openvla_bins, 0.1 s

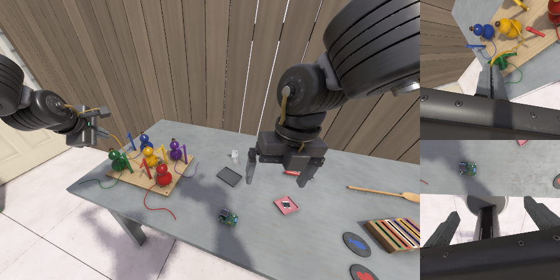R 153 94 330, 0 82 58, 100 4 -6, 110. L -370 -18 493, -7 20 98, 16 97 -19, 2. Camera 582, 0 -82 -58

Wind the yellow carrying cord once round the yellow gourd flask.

128 128 128 128 128 128 255 128 127 128 129 129 127 1
